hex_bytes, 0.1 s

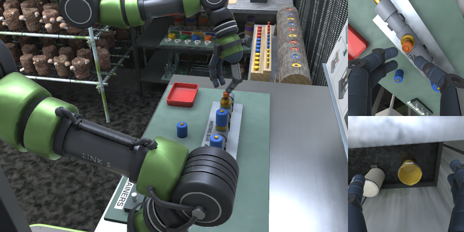R -42 529 295, 0 100 0, 98 0 -21, 126, tips 0 -75 146, 12 74 147, -12 74 147. L 123 473 806, -4 100 4, 52 6 -85, 24, tips 0 21 145, 12 -20 146, -12 -20 147. Base. Camera 617, -2 58 81, 100 4 0

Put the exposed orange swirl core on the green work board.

8008008008008008000008008008008008008008008008008058007FF7FA7FC800CD5800800800800800800800800800800800800
